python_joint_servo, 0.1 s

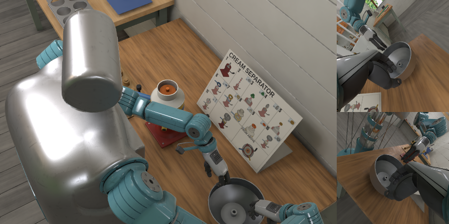R joints 42 47 -49 64 99 -81 -103, 421 -327 127, 0 2 -100, -24 97 2, 30, tips 15 24 124, 22 70 125, 4 69 125. L joints 33 -1 -58 81 37 -62 -21, 375 -126 132, 0 -1 -100, -23 97 -1, 30, tips 15 -24 124, 21 -69 125, 4 -70 125. Torso joints 398. Base. Camera -66 -584 1333, 30 53 -80, 86 -50 -1
right.servo_j([0.731, 0.815, -0.854, 1.124, 1.729, -1.421, -1.802])
right.gripper.move(0.030)
right.move_thumb(0.015, 0.024, 0.124)
right.move_index(0.022, 0.070, 0.125)
right.move_middle(0.004, 0.069, 0.125)
left.servo_j([0.582, -0.014, -1.007, 1.415, 0.653, -1.085, -0.369])
left.gripper.move(0.030)
left.move_thumb(0.015, -0.024, 0.124)
left.move_index(0.021, -0.069, 0.125)
left.move_middle(0.004, -0.070, 0.125)
torso.move(0.398)
base.move(0.000, 0.000, 0.000)

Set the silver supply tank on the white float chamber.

right.servo_j([0.729, 0.818, -0.854, 1.129, 1.729, -1.419, -1.798])
right.gripper.move(0.031)
right.move_index(0.021, 0.070, 0.125)
left.servo_j([0.603, -0.031, -1.055, 1.375, 0.651, -1.044, -0.333])
